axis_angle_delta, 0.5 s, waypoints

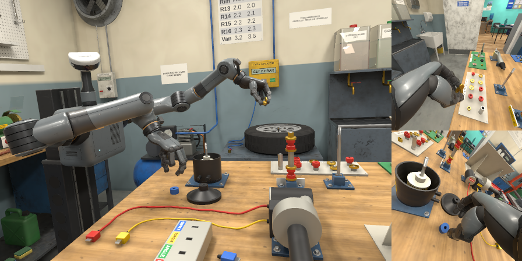R 527 -216 84, 0 0 -100, 96 -27 -1, 40, tips 17 19 124, 26 75 124, 6 75 125, -13 40 66. L 800 149 266, 33 -46 -82, -81 -59 0, 8, tips 17 -32 124, 25 -59 125, 6 -55 124, -14 -43 56. Base. Camera 902 -1044 374, -32 93 -18, 95 31 -7

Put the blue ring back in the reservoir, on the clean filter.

right position: 0.0 0.1 -3.8; rotation: -0.27 -0.13 0.95 0.8; gripper: 4.0; thumb: 0.0 0.0 0.0; index: 0.0 0.0 0.0; middle: 0.0 0.0 0.0; ring: 0.0 0.0 -0.1
left position: 0.0 0.0 0.1; gripper: 0.0; thumb: 0.3 -1.2 -0.2; index: -0.1 0.9 -0.3; middle: 0.0 0.2 -0.1; ring: 0.0 0.0 0.1
base: 0.0 0.0 0.0
